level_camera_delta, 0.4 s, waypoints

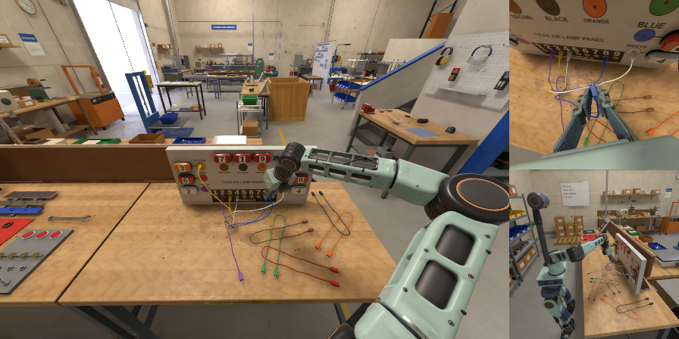R 61 501 549, -18 90 41, 91 0 41, 13. Base. Head 0 34. Camera 728, 0 56 83, 100 0 0

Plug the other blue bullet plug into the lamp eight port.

R582511580513543502487 B500500500
